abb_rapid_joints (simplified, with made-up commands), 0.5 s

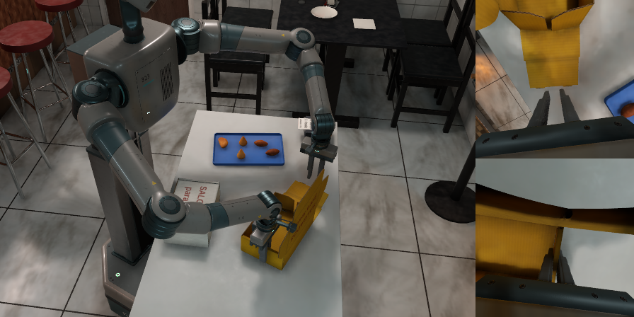R joints 73 26 -100 85 75 -71 64, 626 -127 26, 0 0 -100, -1 -100 0, 9. L joints 82 42 -110 91 83 -65 -35, 617 288 54, -1 0 -100, -100 -7 1, 26. Torso joints 809. Base. Camera 1053 -1013 1371, -38 63 -67, 85 52 0
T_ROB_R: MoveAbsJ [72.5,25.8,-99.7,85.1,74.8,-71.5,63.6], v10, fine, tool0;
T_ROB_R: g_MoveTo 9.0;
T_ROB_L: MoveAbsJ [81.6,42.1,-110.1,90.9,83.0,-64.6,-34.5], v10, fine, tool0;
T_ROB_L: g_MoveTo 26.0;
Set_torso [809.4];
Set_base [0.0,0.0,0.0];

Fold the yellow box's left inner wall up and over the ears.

T_ROB_R: MoveAbsJ [72.0,25.5,-100.0,84.4,74.6,-71.1,63.3], v10, fine, tool0;
T_ROB_R: g_MoveTo 0.0;
T_ROB_L: MoveAbsJ [77.7,41.3,-110.8,87.1,80.7,-60.9,-35.3], v100, fine, tool0;
T_ROB_L: g_MoveTo 23.0;
Set_base [0.1,0.0,0.0];
